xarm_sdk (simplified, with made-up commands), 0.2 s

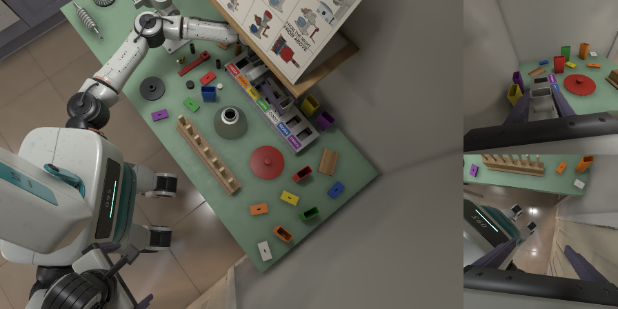R 250 -170 328, 0 0 -100, 64 -77 0, 128. L 639 358 106, 58 -67 -47, -75 -66 0, 51. Camera 474 -51 1063, -1 23 -97, 100 6 0
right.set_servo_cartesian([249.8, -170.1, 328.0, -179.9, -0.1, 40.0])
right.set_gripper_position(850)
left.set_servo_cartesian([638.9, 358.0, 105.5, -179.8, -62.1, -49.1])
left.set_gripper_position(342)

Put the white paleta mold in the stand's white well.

right.set_servo_cartesian([249.8, -170.1, 328.2, -179.9, -0.1, 39.9])
left.set_servo_cartesian([638.9, 358.0, 92.5, -179.7, -62.2, -49.2])
left.set_gripper_position(312)
